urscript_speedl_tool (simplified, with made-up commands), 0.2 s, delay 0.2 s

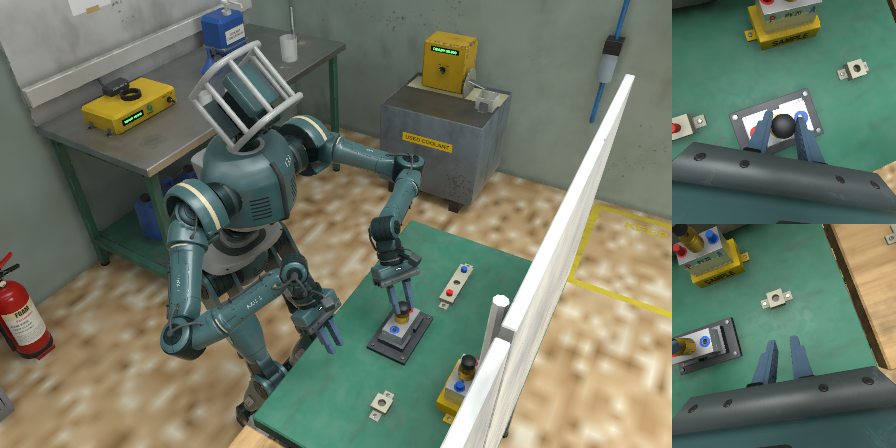R -32 1010 809, 40 87 -30, -61 0 -79, 18. L 143 1046 956, 22 87 -44, -89 -1 -45, 31. Base. Camera 2007, -2 63 78, 100 3 0

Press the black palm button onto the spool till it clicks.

right: speedl(in_tool([0.000, 0.000, 0.000, 0.00, 0.00, 0.00]), a=5)
right: rq_move(212)
left: speedl(in_tool([0.010, 0.002, -0.029, 0.00, 0.00, 0.00]), a=5)
left: rq_move(255)
set_base([0.000, 0.000, 0.00])
